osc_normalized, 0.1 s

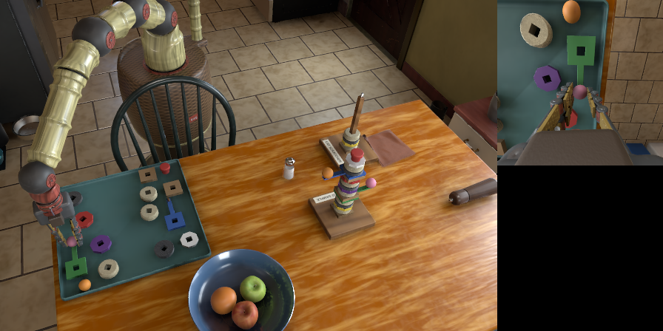R 507 -635 47, -1 1 -100, -26 -97 -1, 29. Base. Camera 1381 -679 1130, -53 43 -73, 63 78 1

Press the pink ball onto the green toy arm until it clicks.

[0.024, 0.006, -0.014, 0.000, 0.000, 0.000, 0.99, 0.000, 0.000, 0.000]
